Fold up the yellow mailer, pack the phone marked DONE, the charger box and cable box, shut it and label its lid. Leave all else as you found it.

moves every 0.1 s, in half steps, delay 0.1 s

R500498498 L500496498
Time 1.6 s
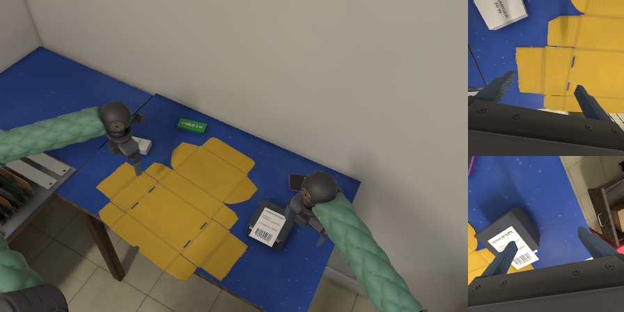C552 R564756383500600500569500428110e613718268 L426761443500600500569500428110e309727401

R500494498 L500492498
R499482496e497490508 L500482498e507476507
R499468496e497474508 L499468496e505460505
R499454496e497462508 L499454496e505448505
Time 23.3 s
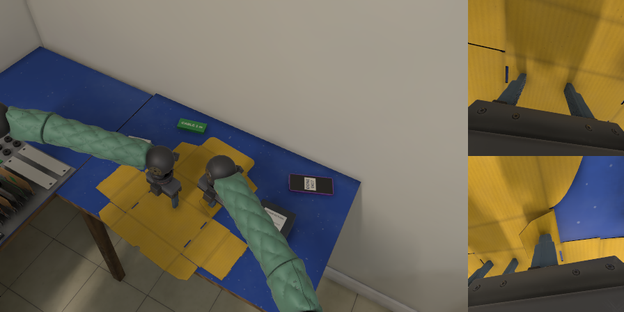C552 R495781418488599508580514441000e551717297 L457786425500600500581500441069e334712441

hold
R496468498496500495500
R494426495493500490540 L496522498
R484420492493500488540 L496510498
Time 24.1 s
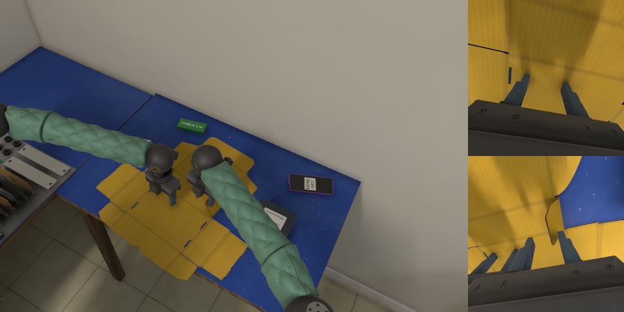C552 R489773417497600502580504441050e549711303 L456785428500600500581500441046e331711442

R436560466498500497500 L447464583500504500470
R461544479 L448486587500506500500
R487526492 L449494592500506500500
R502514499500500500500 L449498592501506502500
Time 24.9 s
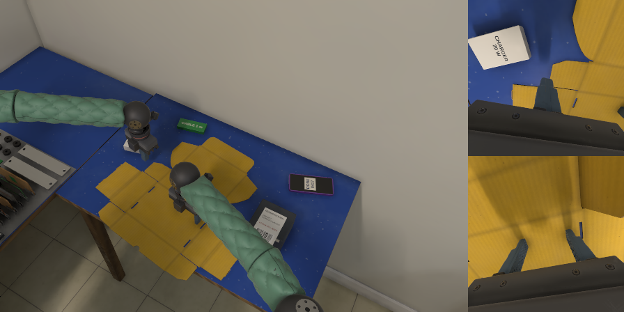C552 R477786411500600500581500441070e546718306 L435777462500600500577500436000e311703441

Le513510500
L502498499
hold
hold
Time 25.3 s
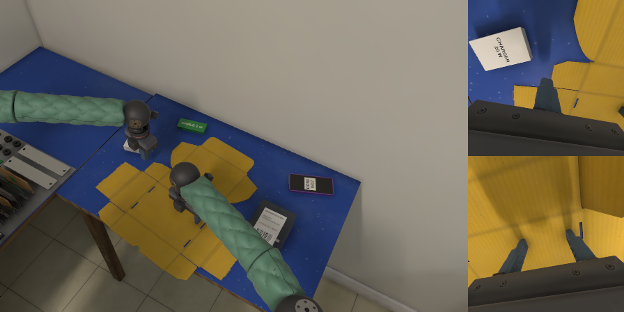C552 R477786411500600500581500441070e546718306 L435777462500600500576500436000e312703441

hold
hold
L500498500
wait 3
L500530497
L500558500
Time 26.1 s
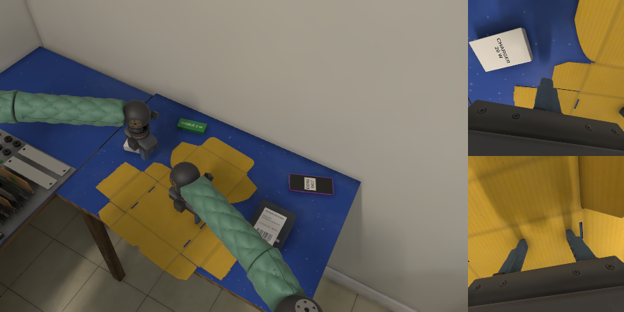C552 R477786411500600500581500441070e546718306 L435777462500600500576500436000e312704441

L502554499
L503530498e518512501
L510508490
L515502486503498498500
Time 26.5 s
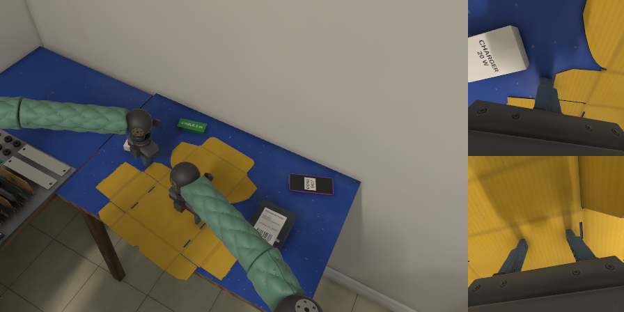C552 R477786411500600500581500441070e546718306 L435787463500600500576500436000e313708441

L515498486511498492500
L510494490521500484500
L510490490526502481500
R499522498 L512488489524502479500
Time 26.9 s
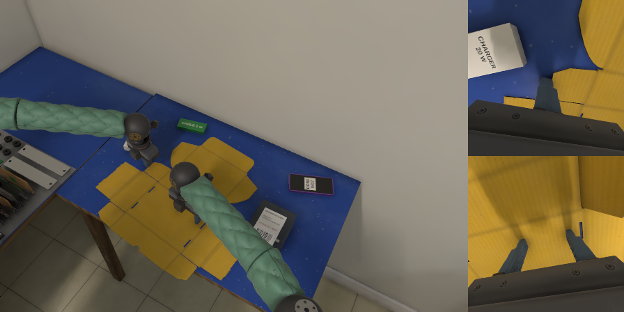C552 R477786411500600500581500441070e546718306 L436787462505599509578502437000e311707441

L512486486521496479500
L511486484519492478500
L509484486509490486500
L508480487501490492500
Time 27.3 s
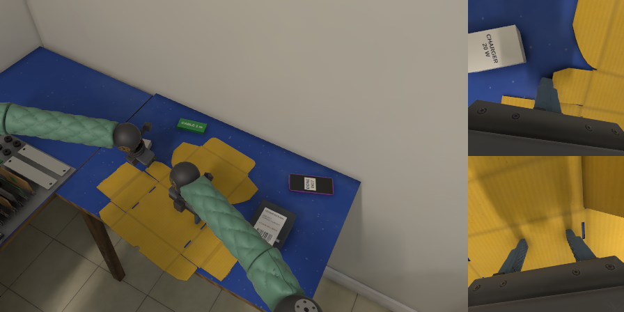C552 R477786411500600500581500441070e546718306 L438785461518595527580502440000e304709439

L507476490496494495500
L509474488e510492503
L510472487e514488505
L514474485
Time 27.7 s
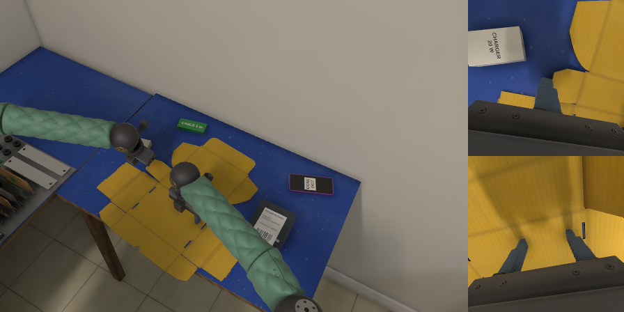C552 R477786411500600500581500441070e546718306 L438781460519594528583500444000e304708439

L514476485
L518476484497502500500
L523482480487506502500
L527490477475510504500
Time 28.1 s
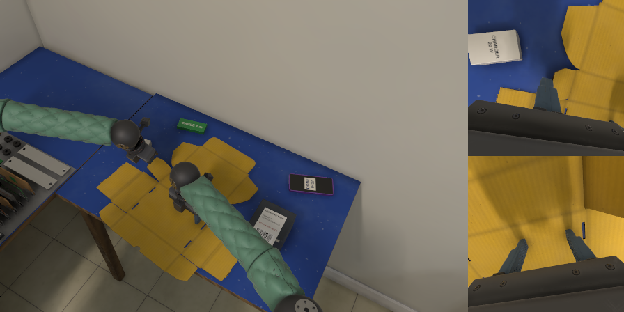C552 R477786411500600500581500441070e546718306 L441776459520594528583499444000e305705440

L537498469466510505500
L543500467465506507500
L546504465467502510500
L547510462471500512500e579516505
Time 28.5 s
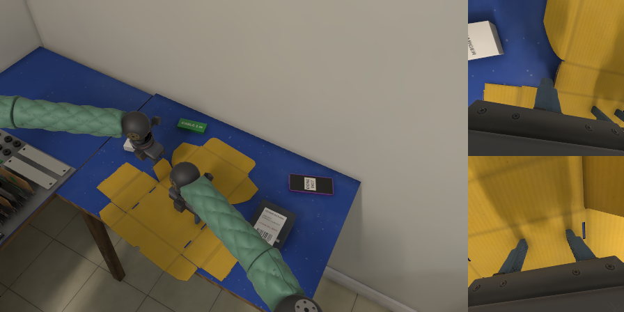C552 R477786411500600500581500441070e546718306 L448775453517598506580490440000e313706441

L543520467482500509500e570516502
L535528473e553516500
L526534478e538526497
L516534485e528524497
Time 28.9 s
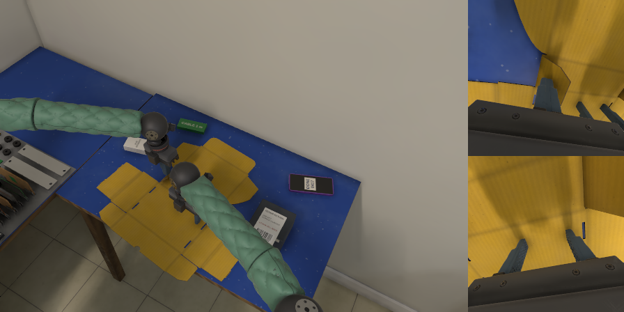C552 R477786411500600500581500441070e546718306 L457779447511599491580486442000e326709442

L508528491
L504514495501500502500
L499462496505500506500
L491416492507502510500
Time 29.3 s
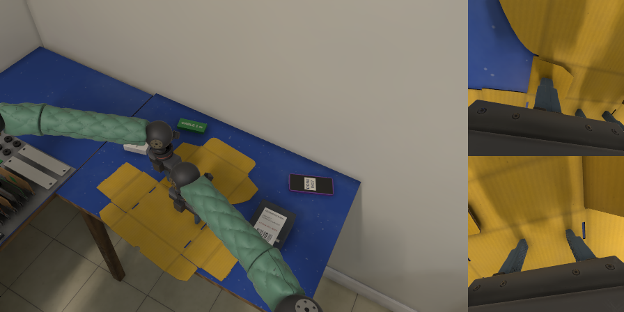C552 R477786411500600500581500441070e546718306 L459785445511599492580487442000e329712442

L477408477510512510500
L458436461509524508500
L439470443506538508500e464474502
L424494430505550506500
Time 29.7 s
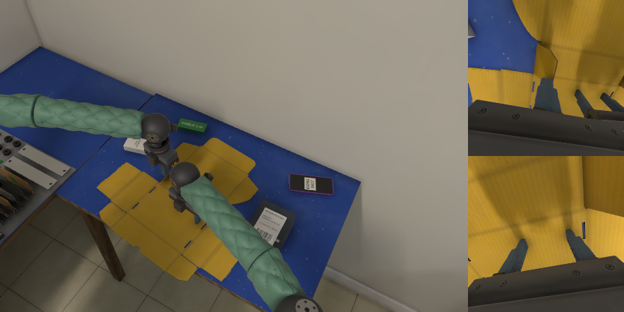C552 R477786411500600500581500441070e546718306 L454770440504600498576495435000e326704443

L424504420504558505500
L427510414502562503500
L439510410501568502500e466500495
L449510410500574503500
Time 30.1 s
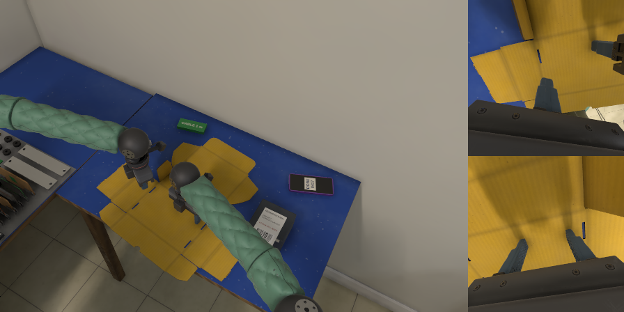C552 R477786411500600500581500441070e546718306 L439770424501600500544500410000e314701442

L458510409500576503500
L466514405498576501500
L479516400498568501500e517508502
L495516398500558500500e541510504
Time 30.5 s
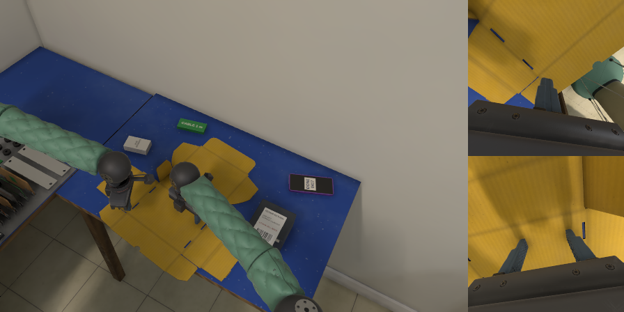C552 R477786411500600500581500441070e546718306 L429773405500600500489500401000e310702441

L512516393500554500500e564520504
L523516397498548501500e576522505
L518510434498528501500
hold
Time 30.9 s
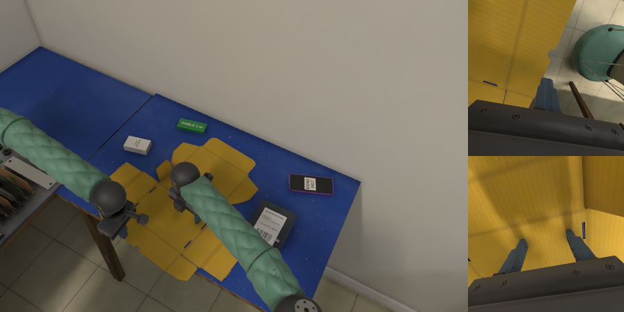C552 R477786411500600500581500441070e546718306 L431777383500600500451500413000e322704442

hold
L500498500
hold
hold
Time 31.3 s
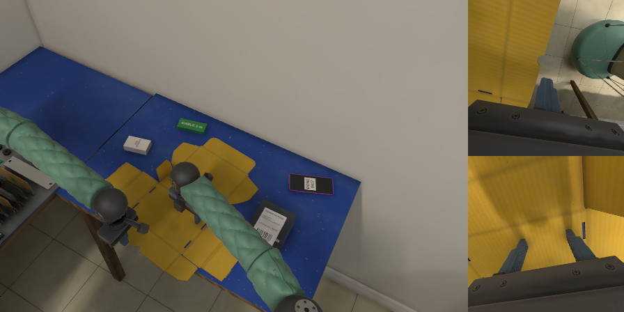C552 R477786411500600500581500441070e546718306 L431777380500600500447500415000e324705443

hold
L502500499
hold
hold
hold
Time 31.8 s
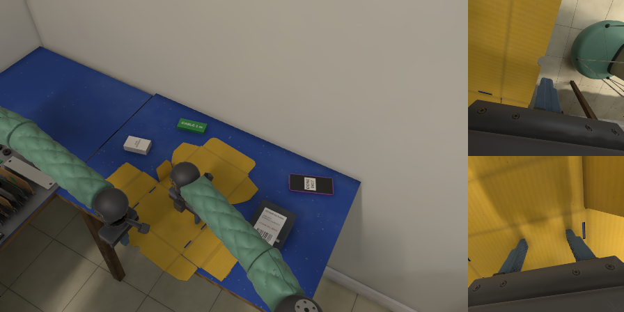C552 R477786411500600500581500441070e546718306 L432777380500600500448500415000e324705443

L503530498500502500500
L505560496
L503556498
L504530502
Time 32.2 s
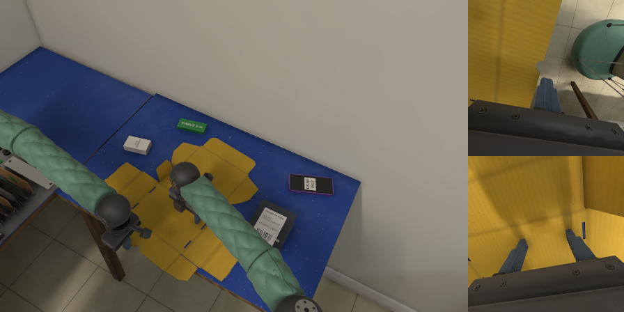C552 R477786411500600500581500441070e546718306 L432786380499600500447499415000e325709442

L507510510
L511500514500500497500
L510492513493500488500
L509488508486500478500
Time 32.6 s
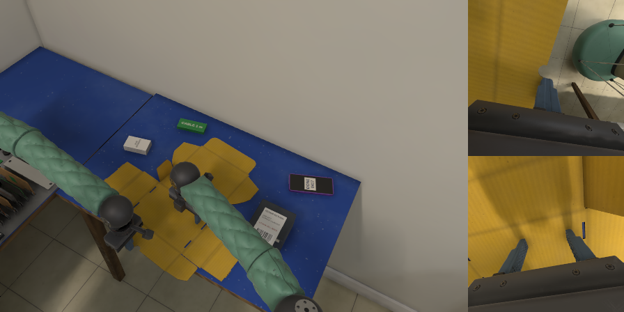C552 R477786411500600500581500441070e546718306 L433788382501600499446499416000e325711441

L508486507482500473500e434504492
L508486507482500473500
L508484507484504472500
L508486507488508474500
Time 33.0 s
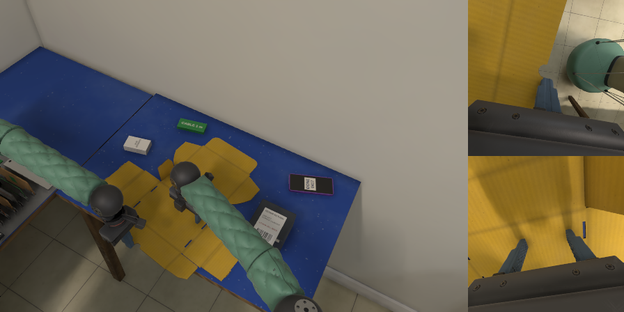C552 R477786411500600500580500440070e546718306 L434786383518597485445497416000e312712440

L505482506495512481500
L505478506502512489500
L506476505
L508472507
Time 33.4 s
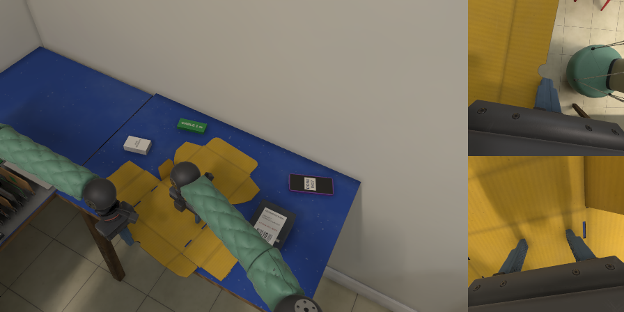C552 R477786411500600501580500440070e546718306 L434783383527594479438500421000e304713438

L509470508502500499500
L510470510
L511472512
L512474513
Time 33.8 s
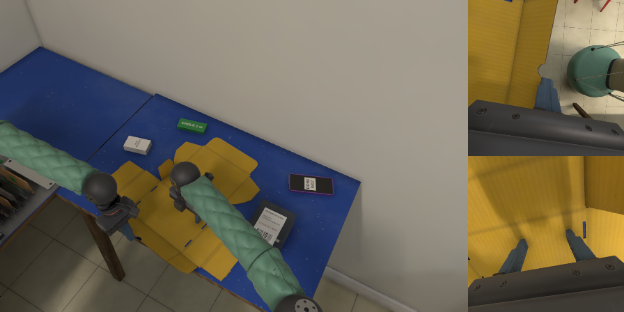C552 R477786411500600501580500440070e546718306 L436778385527594480438501421000e304710439

L517478519511494502500
L522482526521488504500
L528492534528488501500e543486510
L534502542532492499500e547486509
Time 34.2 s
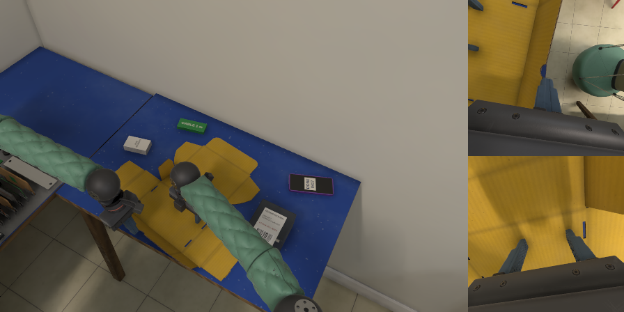C552 R477786411501600501580500440070e546718306 L439774389526596490442507419000e308708440

L536510548534494499500e549496508
L537512545534494499500e548504507
L530518540530494497500e542508503
L524522532523496497500
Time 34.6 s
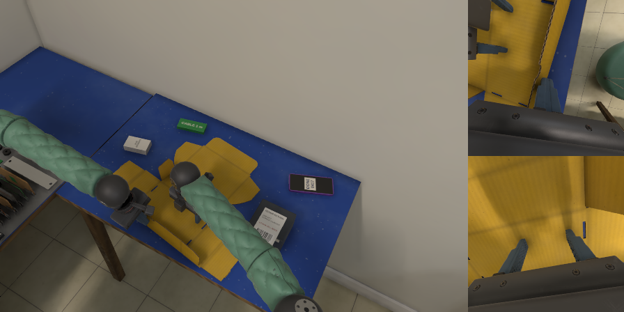C552 R477786411500600501580500440070e546718306 L446776399527595514446527420000e317706442

L517524522513498498500
L506518508506498501500
L473508478504494505500
L442498454506486508500
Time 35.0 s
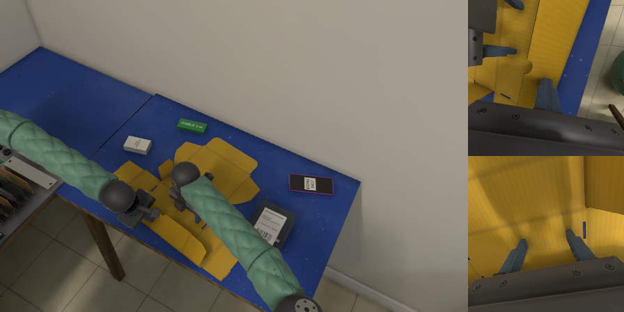C552 R477786411500600501580500440070e546718306 L448780402527594523448534422000e321707442

L432496456502472503500
L436498476496458495500
L446502498490446487500e452520489
L454504512487438482500
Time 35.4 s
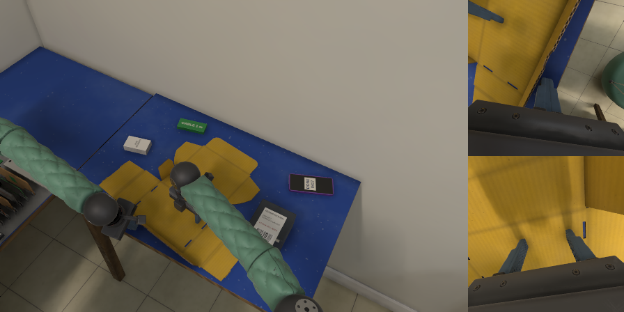C552 R477786411500600501580500440070e546718306 L434780396521594528468534412000e316710441

L456506518487434480500
L455506519487434480500
L456506521486434478500
L456506521486434478500
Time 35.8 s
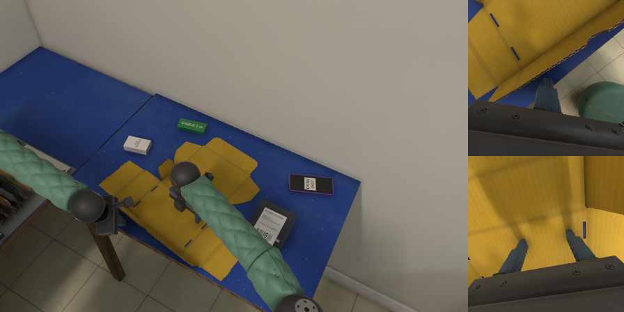C552 R477786411500600501580500440070e546718306 L425781400522593529518525405000e302716437

L460506523487434480500e441516479
L465506529487434480500e447512480
L469506539486432478500e449510479
L474506542487438480500
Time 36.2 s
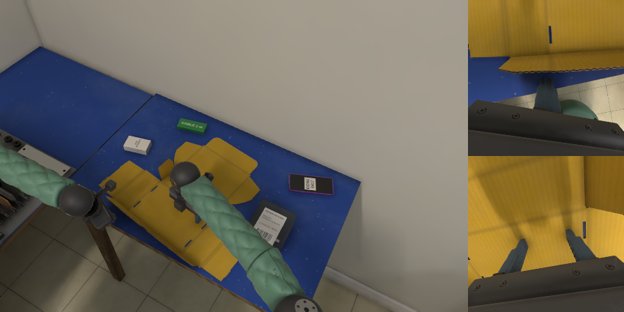C552 R477786411500600501580500440070e546718306 L416783406522593530564509424000e288720432

L485502526492462486500
hold
L502498499500498500500
hold
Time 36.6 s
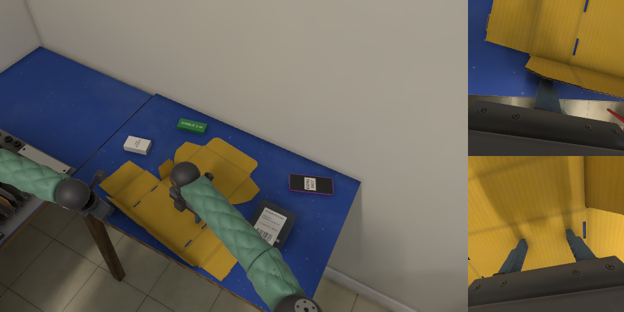C552 R477786411500600501580500440070e546718306 L413784411522593530581500441000e281721429

L502498503
L506496521500504500500
R497524492 L511496542
L523496553497504500500
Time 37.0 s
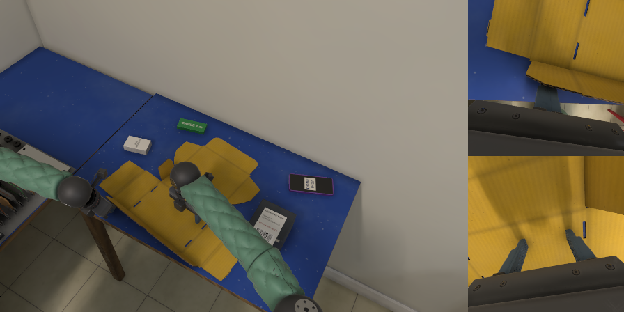C552 R477786411500600501580500440070e546718306 L414784414523593530580500440000e281720429

L535494556492504499500
L551492547482506499500e535492516
L563490533473506501500e554494522
L569488508470504503500e568502524
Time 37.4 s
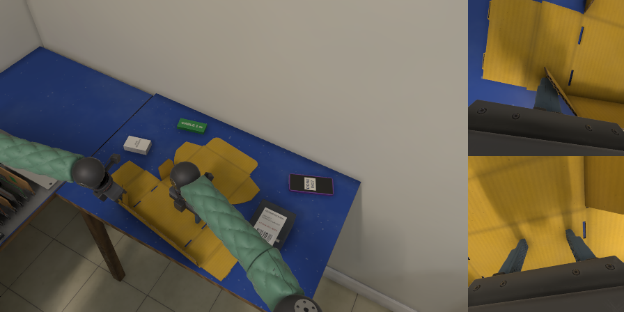C552 R477786411500600501580500440070e546718306 L423783425524595520578494438000e285719431

L573486490469502506500
L565490470474502512500
L553496457481500517500
L536500448489498521500
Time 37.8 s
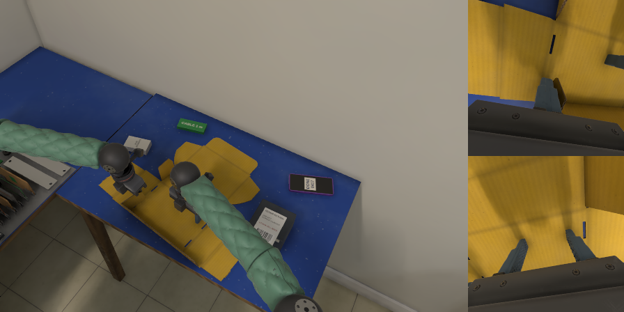C552 R477786411500600501580500440070e546718306 L437782422517598499578486438000e300720436

L522502446497500522500
L507504450505500519500
L497504457509500516500
L491506469507500510500
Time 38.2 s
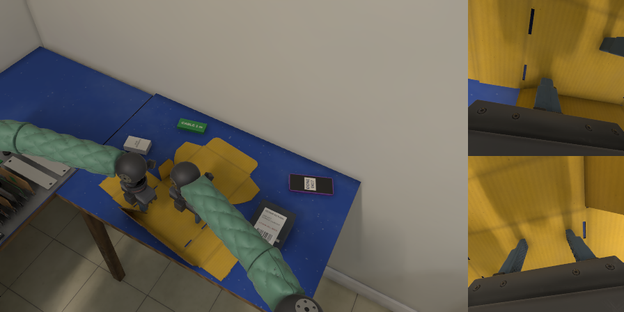C552 R477786411500600501580500440070e546718306 L440783412503600498579497439000e315722438

hold
L517492525505500496500e512492503
L537480565510500493540e520480507
L535476579514500489540
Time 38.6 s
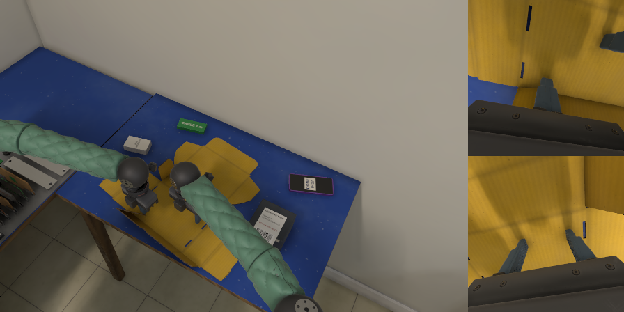C552 R477786411500600501580500440070e546718306 L442782414502600503579500439000e318721439

L517480575518500487540
L486488561522500483540
L463494541525500481535
L455498514527500479500
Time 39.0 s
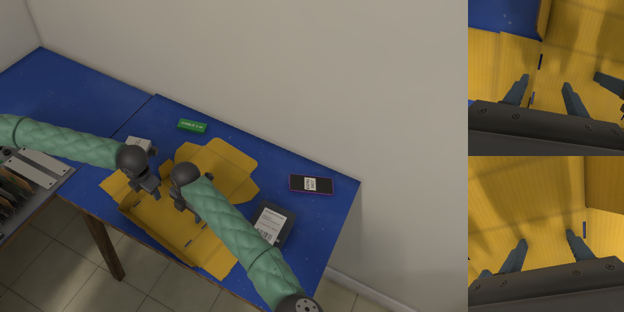C552 R477786411500600501580500440070e546718306 L443779429512598516579500439071e314718439

L460500490525500481500
L468506474525500481500
L477512470524500482500
L486508478514500489500e480510493
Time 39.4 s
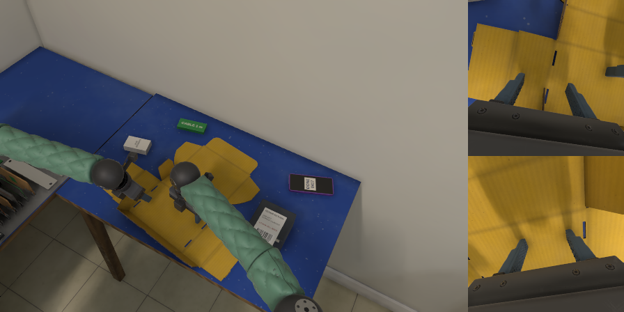C552 R477786411500600501580500440070e546718306 L435780427526590534579500439075e300719436

L496502491505500496500
hold
hold
hold
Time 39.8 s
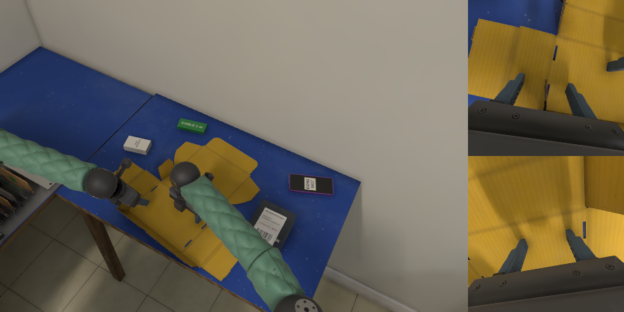C552 R477786411500600501580500440070e546718306 L434781425529588538579500439075e297720435

hold
L499496498
hold
hold
L500498497
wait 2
L500508497
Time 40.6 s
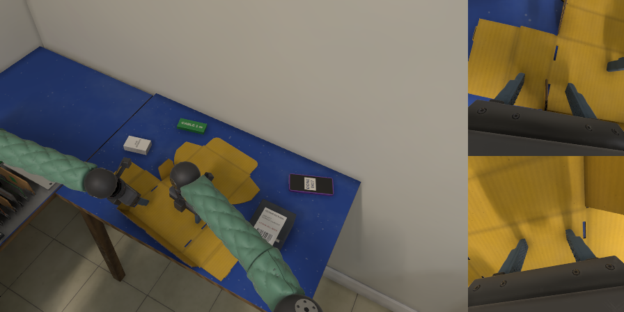C552 R477786411500600501580500440070e546718306 L434781425529588538579500439075e297720435

L504516499
L512514506
L521504514
L525502519
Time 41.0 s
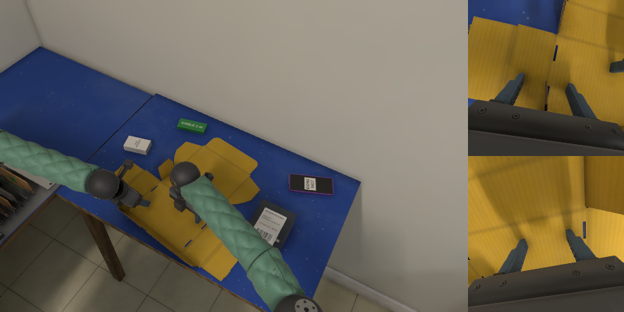C552 R477786411500600501580500440070e546718306 L435784426529588538579500439075e298721435

L529504521
L525506519
L521506517
L510510510
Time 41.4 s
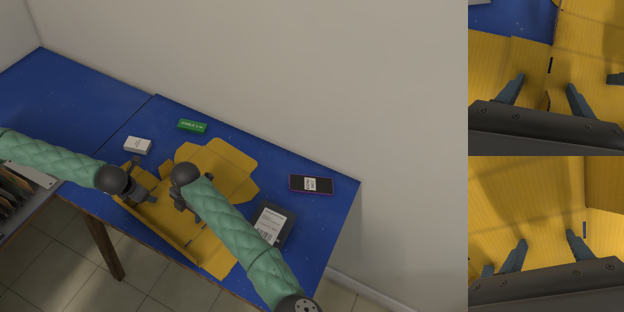C552 R477786411500600501580500440070e546718306 L440785430528588537579500439075e302722435

R497522492 L504512502e508504501
R497510492 L502518499
R500496487498498501460 L502522499
R516474458498500501460 L500524500
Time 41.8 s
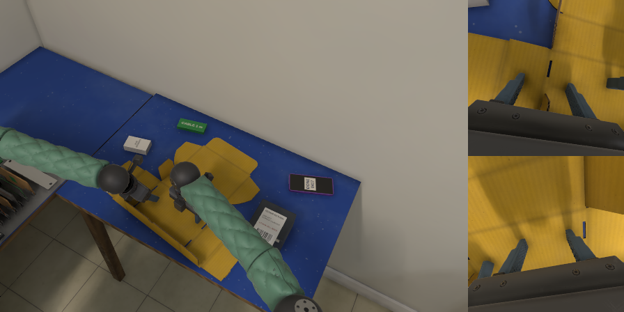C552 R477786411500600500580500440070e546718306 L441785431529588538579500439075e303722436

R536456428500504500460
R551460411505504496460
R553482407508500494460
R554498409510500493471
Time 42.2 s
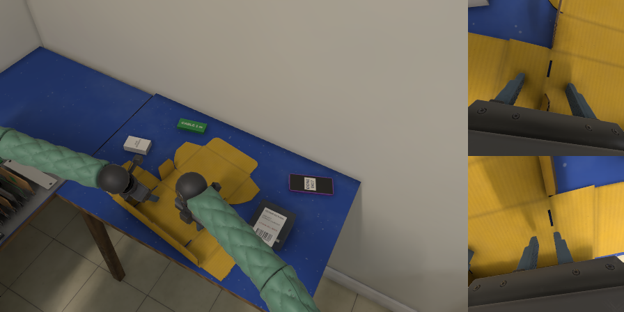C552 R485780396502600503579500439017e553714293 L441785431529588538579500439075e303722436

R553502407510500493500
R547504407511500492500
R535504408511500492500
R505506408513500490500
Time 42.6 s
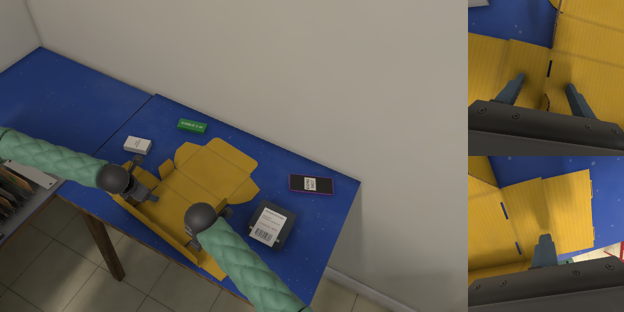C552 R495781376508599511579500439000e561712271 L441785431529588538579500439075e303722436

R473508415516500488500
R448510429516500485500e501514469
R434508450516500485500e496520501
R423508498516500488500
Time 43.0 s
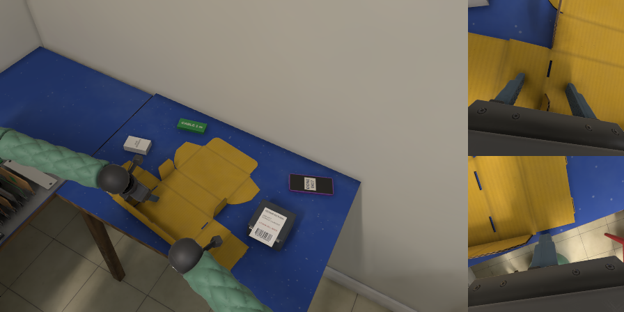C552 R489783360517596522580500439000e564713255 L441785431529588538579500439075e302722436

R422504539513500490500
R449502539
R479500516503500498500
hold
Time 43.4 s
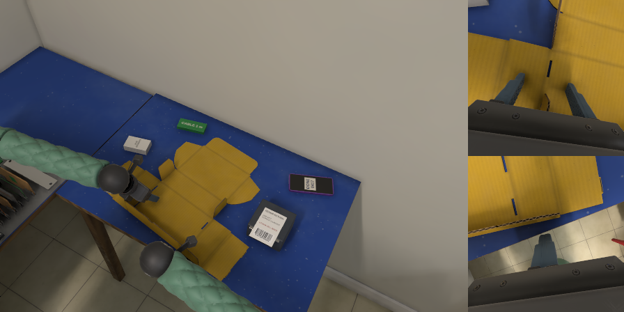C552 R477784365523593529579500439000e560720268 L441785431529588537579500439075e303722436

hold
hold
hold
R515498506
